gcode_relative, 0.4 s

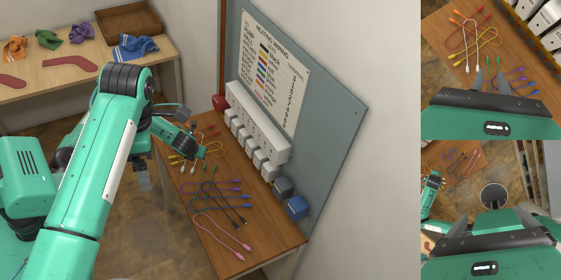R 348 6 1533, 0 0 -100, 0 -100 0, 110. L 508 463 987, 28 44 -85, 84 -55 0, 30. Base. Camera 417 -467 2110, 10 66 -74, 99 -16 -1

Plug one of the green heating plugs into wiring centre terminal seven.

T2 G91 G1 X9.2 Y19.4 Z-56.3 A3.9 B-2.1 C14.0 S30.2
